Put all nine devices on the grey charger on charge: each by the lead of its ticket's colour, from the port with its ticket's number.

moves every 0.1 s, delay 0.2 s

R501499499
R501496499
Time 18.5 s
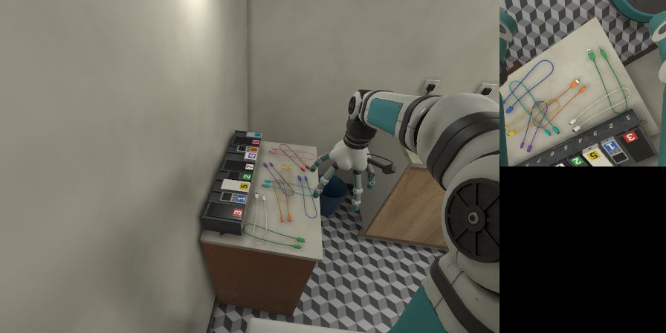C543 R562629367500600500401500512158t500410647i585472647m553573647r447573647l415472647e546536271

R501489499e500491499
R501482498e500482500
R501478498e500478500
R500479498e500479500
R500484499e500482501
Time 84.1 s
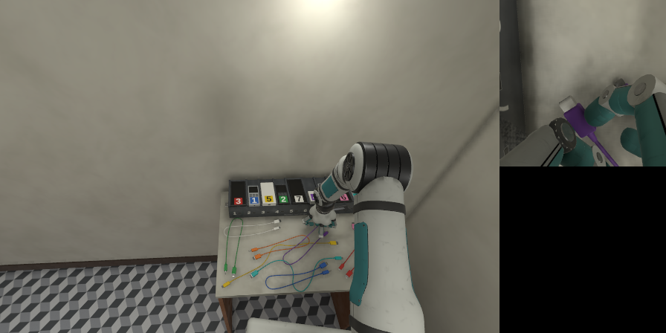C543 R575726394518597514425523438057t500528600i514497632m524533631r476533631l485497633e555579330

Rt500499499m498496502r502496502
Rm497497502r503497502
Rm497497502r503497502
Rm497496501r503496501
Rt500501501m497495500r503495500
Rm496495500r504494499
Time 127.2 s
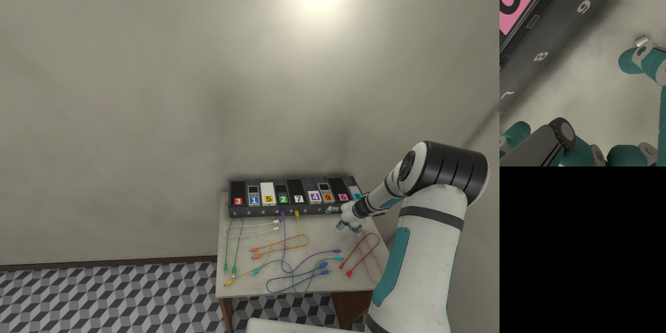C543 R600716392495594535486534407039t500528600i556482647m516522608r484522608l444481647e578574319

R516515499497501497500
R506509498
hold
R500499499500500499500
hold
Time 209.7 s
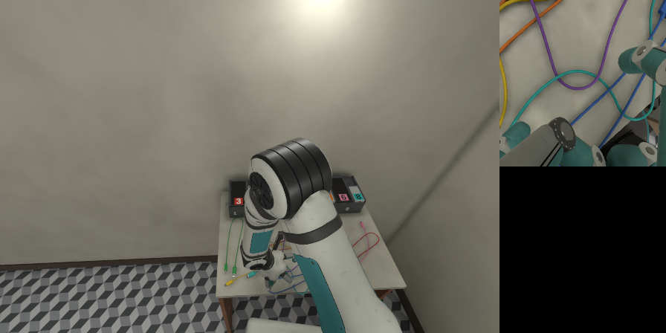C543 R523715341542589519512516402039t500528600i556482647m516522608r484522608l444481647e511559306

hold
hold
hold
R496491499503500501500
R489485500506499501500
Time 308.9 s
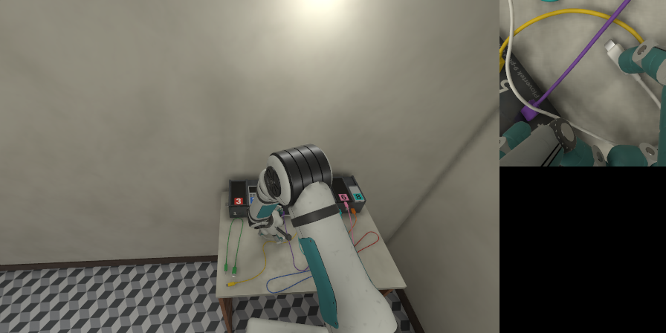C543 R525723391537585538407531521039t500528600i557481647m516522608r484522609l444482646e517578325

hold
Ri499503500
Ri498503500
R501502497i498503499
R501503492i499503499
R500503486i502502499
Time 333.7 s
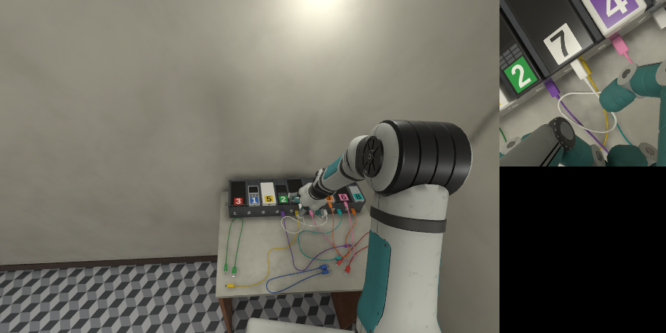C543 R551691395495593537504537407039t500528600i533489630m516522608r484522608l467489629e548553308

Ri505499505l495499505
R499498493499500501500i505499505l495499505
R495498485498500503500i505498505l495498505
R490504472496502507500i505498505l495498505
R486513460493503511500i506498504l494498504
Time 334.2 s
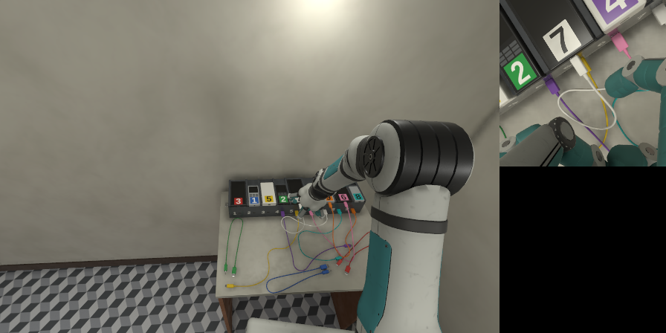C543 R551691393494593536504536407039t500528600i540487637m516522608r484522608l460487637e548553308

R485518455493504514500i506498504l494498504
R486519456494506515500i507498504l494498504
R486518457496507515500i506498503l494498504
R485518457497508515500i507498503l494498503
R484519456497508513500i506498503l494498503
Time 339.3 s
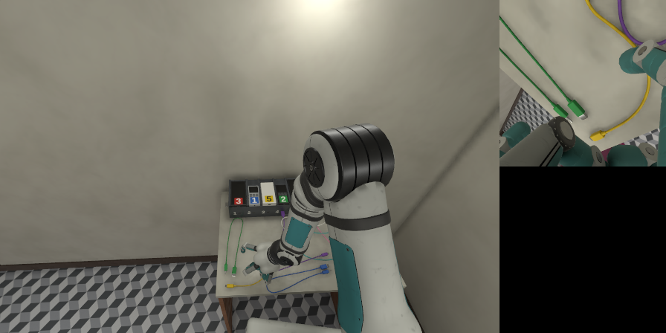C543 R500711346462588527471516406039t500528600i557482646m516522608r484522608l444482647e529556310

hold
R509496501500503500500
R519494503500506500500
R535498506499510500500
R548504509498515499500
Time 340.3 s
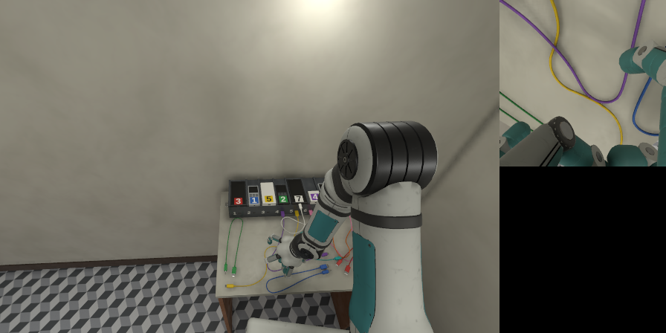C543 R529713352481594528438510422038t500528600i557482646m516522608r484522608l444482647e542555311

R533504509490522485500
R539504510491524485500
R548506513494526486500
R553508513497522491500
R551510512500517497500
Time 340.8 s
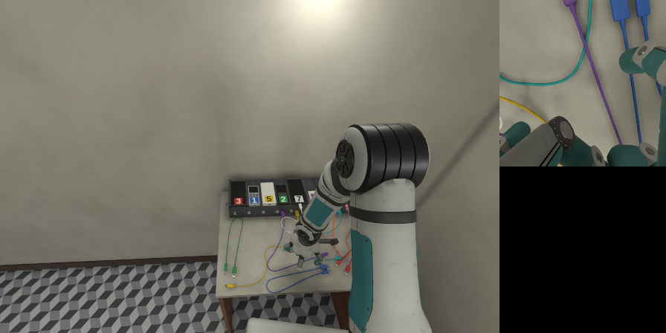C543 R552717357515598510412518456039t500528600i557482646m516522608r484522608l444482647e544560317

R537512508501511499500
R521513504501505499500
R508508502501502499500
hold
hold
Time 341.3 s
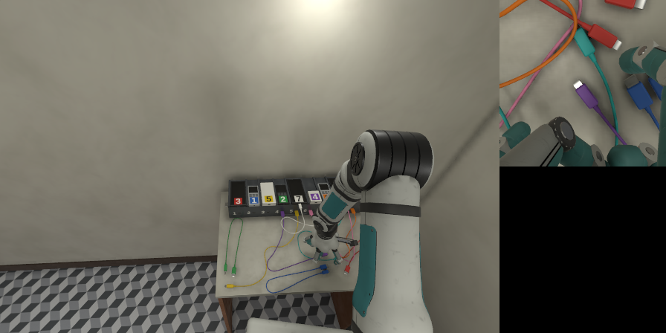C543 R571724361521598505405522477038t500528600i557482646m516522608r484522608l444482647e553567322

hold
Ri494502500l507502500
R501499499i497501501l502501501
Rl502501501
Ri493502499l507502499
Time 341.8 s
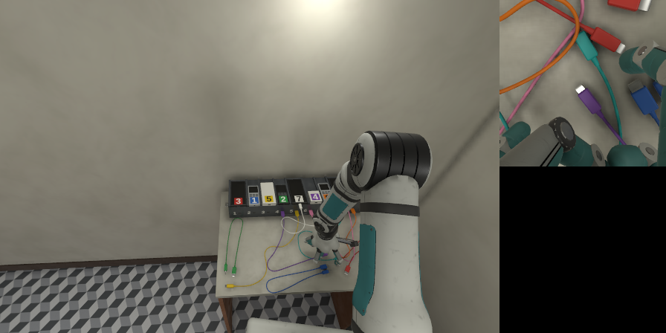C543 R571724361522597506405522477038t500528600i556482646m516522608r484522608l444482647e553567322

Ri493502499l507502499
Ri493502499l507502499
Ri493502499l506502499
Ri493502499l506502499
Ri494502499l506502499
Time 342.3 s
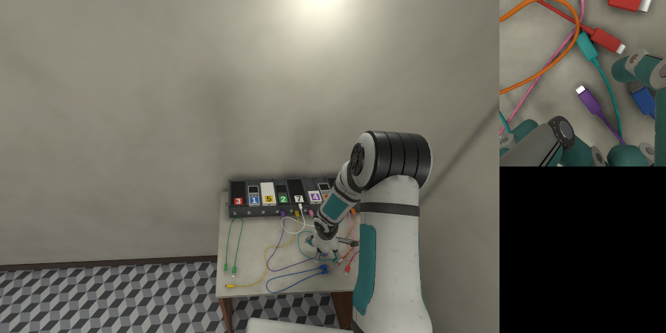C543 R571724361522597506405523477039t500528600i547485646m516522608r484522608l453485646e553567322

Ri494502499l506502499
Ri494502498l506502499
Ri494502498l506502498
R500500499i492502498l508503498
R499506499500499501500i492502498l508503498
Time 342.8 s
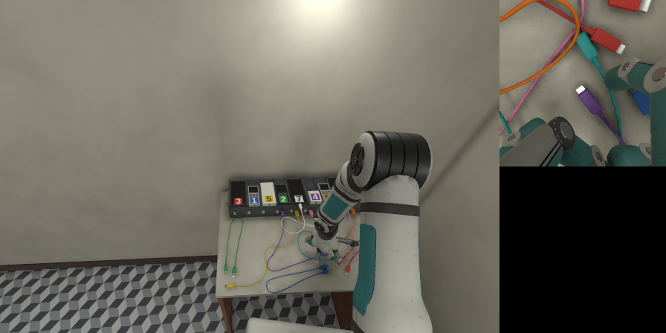C543 R571724361522597506405523477039t500528600i538488644m516522608r484522608l462487645e553567322

R499511498500498501500i493502497l508503497
R499512498500497501500i493503497l507502497
R498510498500497501500i493503497l507502497
R498507498500498501500i493503497l507502497
R499507498500499501500i493502497l507502497
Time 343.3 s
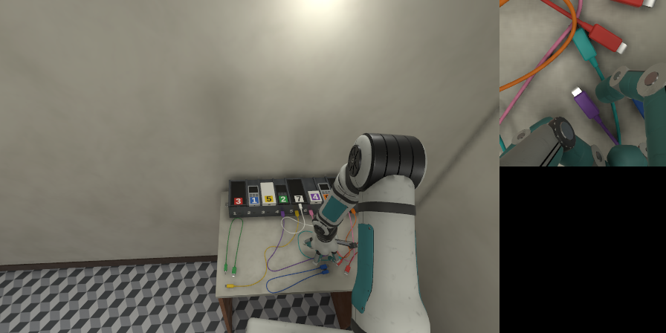C543 R570728361521598506406521474039t500528600i529490641m516522608r484522608l472491642e553570324

R500505499i493502496l507502496
R501503499i493502496l507502496
R501503499i493502496l507502496
R500503499i494502496l506502496
R500502499i494502496l506502496
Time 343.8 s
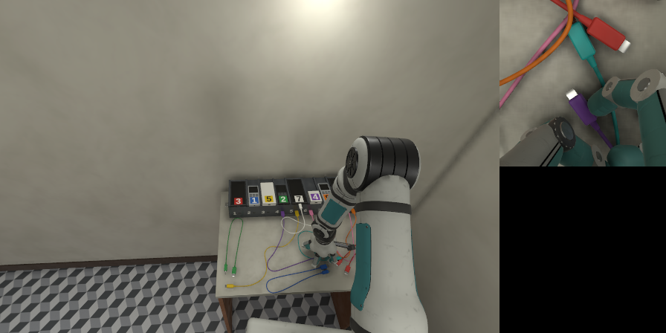C543 R570731361519598506406520472039t500528600i519494636m516522608r484522608l481494637e553573326

Ri494502495l506503495
Ri494502495l506503495
Ri494501495
Rl506501495
R501498499
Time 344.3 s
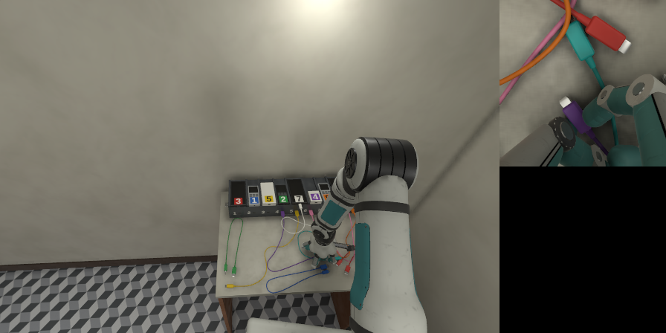C543 R570733361519598506406520472039t500528600i513497632m516522608r484522608l487497632e553574327

R501496499l506500496
R501493499
R500491499
R500488498
R500484499
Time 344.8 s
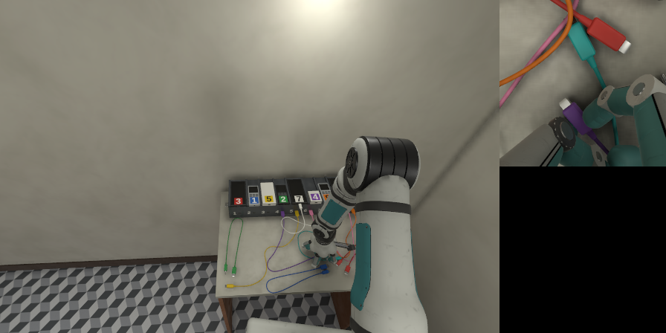C543 R570731361519598506406520472039t500528600i513497631m516522608r484522608l487498632e553572325

R501484499
R501490499
hold
hold
Rm496495502r504495502
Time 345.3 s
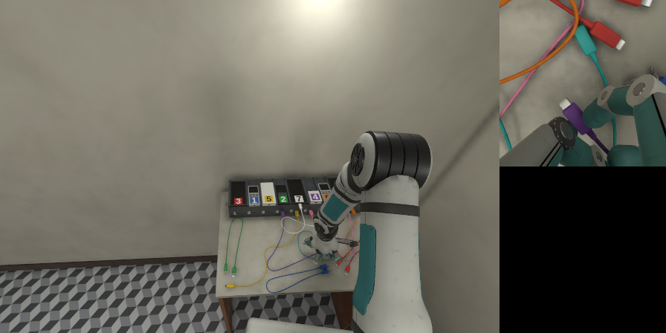C543 R570724361519598506406520472039t500528600i513497631m516522608r484522608l487498632e553567322

Rm495493503r505493503
Rm500499506r500500506
Rm506508509r494508509
Rm507510509r493510509
Rm506508508r494508508
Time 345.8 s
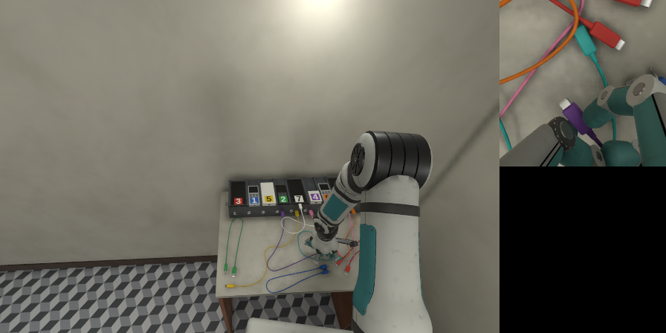C543 R570724361519598506406520472032t500528600i513497631m513518613r487518613l487498632e553567322

Rm504505507r496505507
Rm503504506r497504506
Rm503504506r497504506
hold
hold
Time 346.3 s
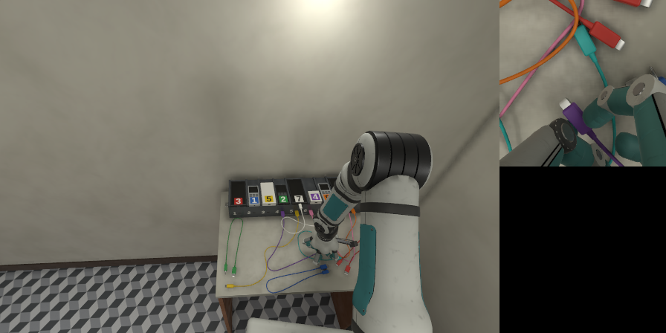C543 R570724361519598506406520472049t500528600i513497631m521529624r479528624l487498632e553567322

R500497499m501502503r499502503
R500495499
Rm501502503r499502503
Rm501502503r499502503
Rt500500499m501502503r499502503
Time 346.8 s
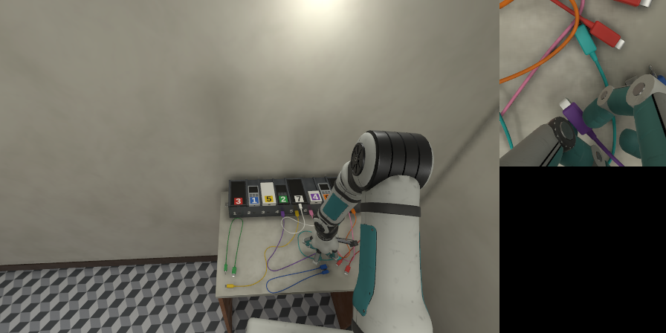C543 R570723361519598506406520472056t500528600i513497631m523533630r476532630l487498632e553566321

Rt500500498m502502503r498502503
Rm498496502r502496502
Rm498496502r502496502
Rt500500501m498496502r503497502
Rm497496501r503496501
Rm496495500r504495500
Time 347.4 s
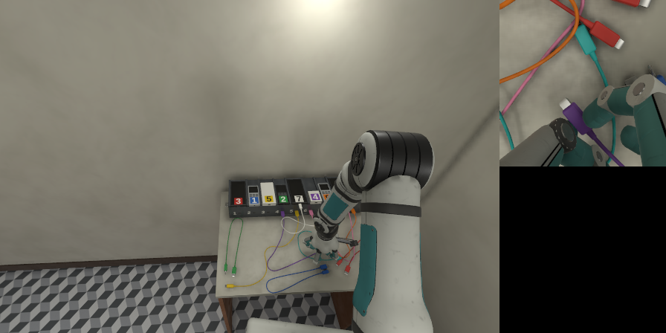C543 R570723361519598506406520472055t500528598i513497631m523532634r477532634l487498632e553567321

Rm496495499r504494499
Rm496495499r504494499
Rm496495499r504494499
Rm496495499r504494499
hold
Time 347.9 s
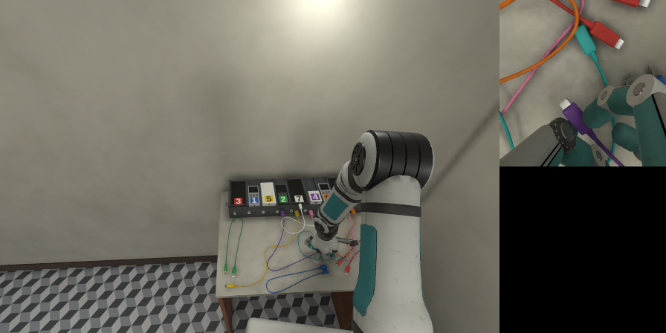C543 R570723361519598506406520472044t500528600i513497631m519526634r482525634l487498632e553567321

hold
Rm497496501r503496501
hold
Rm496494497r505494497
Rm495493496r505493495
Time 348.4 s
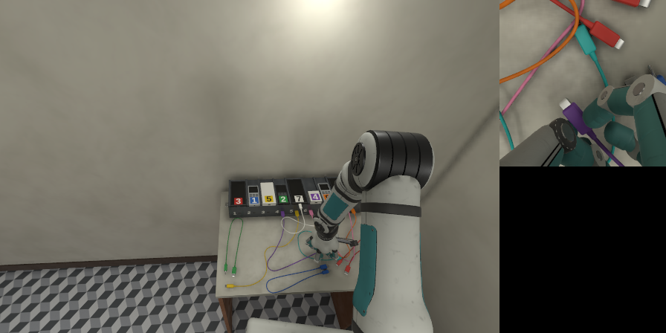C543 R570723361519598506406520472035t500528600i513497631m515520634r486519634l487498632e553567321

Rm495493495r505493495
Rm496494497r504494496
Rt500500499m496494496r504495497
Rm496495496r505495496
hold
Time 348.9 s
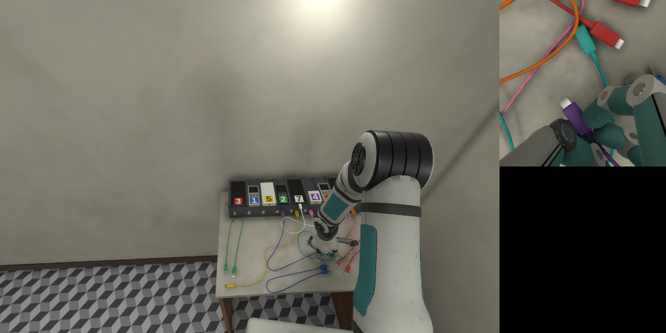C543 R570723361519598506406520472022t500528600i513497631m510512630r491511630l487497632e553567321

hold
Rt500500501
hold
hold
hold
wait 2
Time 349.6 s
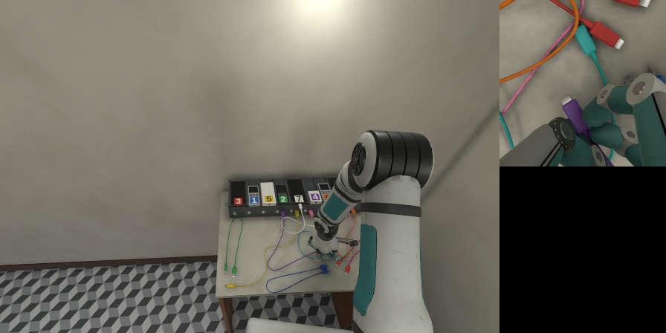C543 R570723361519598506406520472020t500528600i513496631m509510629r492510629l488496632e553567321

hold
hold
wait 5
R499489500501494500500
R496478503503486500500
R496471514507475499500
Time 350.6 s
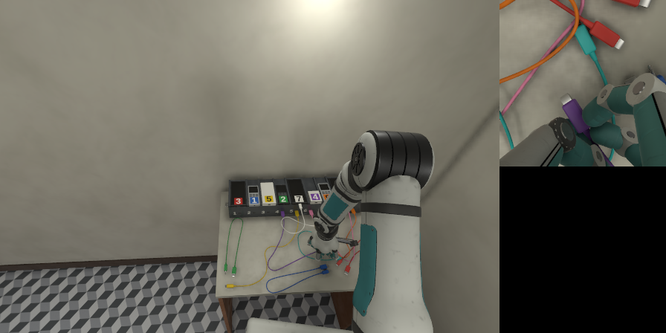C543 R569722361519598507407520469020t500528600i513496631m509510629r492510629l488496632e552565320

R498471525509466498500
R501479530508466498500
R503488530506469497500
R503492529504472495500
R503493526503476493500
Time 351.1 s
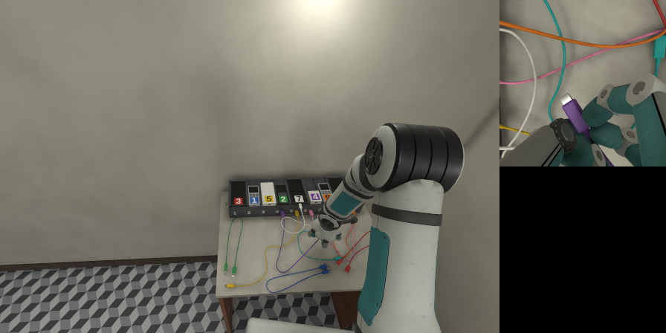C543 R568710373513595527434529431020t500528600i513496631m509510629r492510629l488496632e553558314

R503495519503482495500
R503496513503488499500
R502496511503491502500
R502497510503491502500
R502498512502490501500
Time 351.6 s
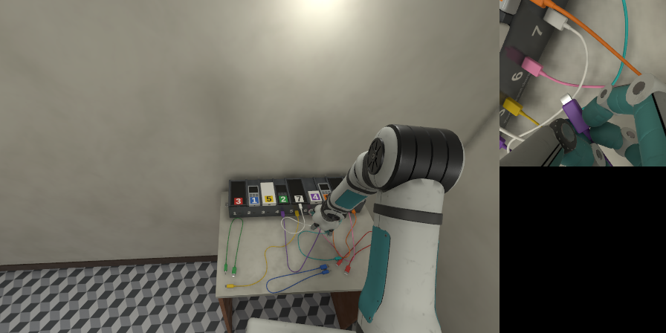C543 R569708385507592537466538414020t500528600i513496632m509510629r492510629l488496632e555560315

R501501521502484499500
R501503529502478497500
R501505528502481496500
R501504521502487497500
R500501511
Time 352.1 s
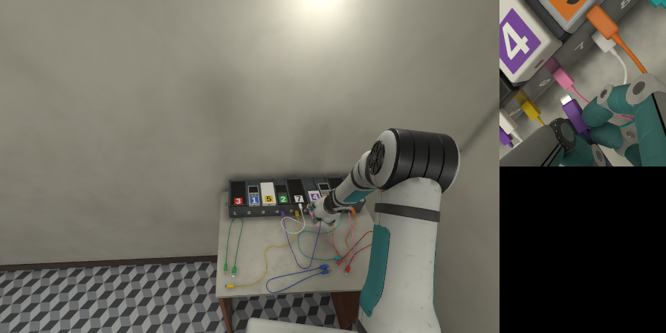C543 R570709397498591542495542409020t500528600i513496632m509510629r492510629l488496632e559565319

R500499503501498500500
hold
hold
R501499503500500500500
R501499506499500499500
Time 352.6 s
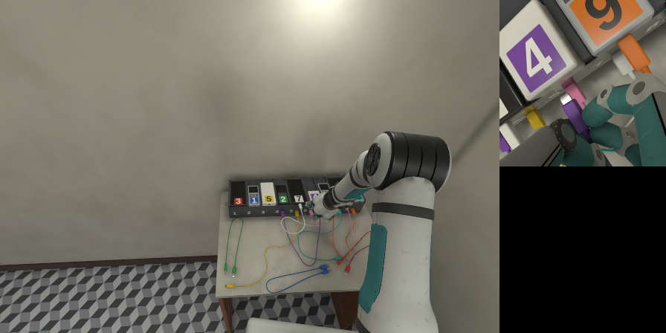C543 R569710401496590543501543410020t500528600i513496632m509510629r492510629l488496632e559567321

R501499506
R501499504
R500499503
R500499503
R500499504
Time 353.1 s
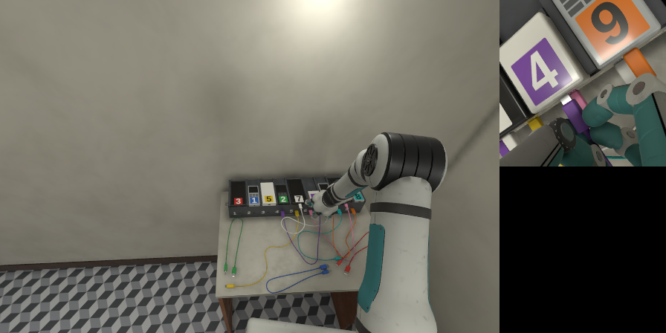C543 R570710403497591542501542409020t500528600i513496631m509510629r492510629l488496632e559568322

R500499505
R500498505
R500498506
R500498506
R501498506
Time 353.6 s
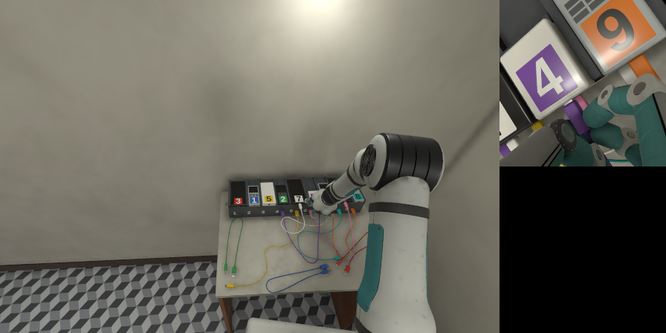C543 R569710406497591541501541409020t500528600i513497631m509511629r492510629l488497632e559569323

R501498507
R500498508
R500498508
hold
hold
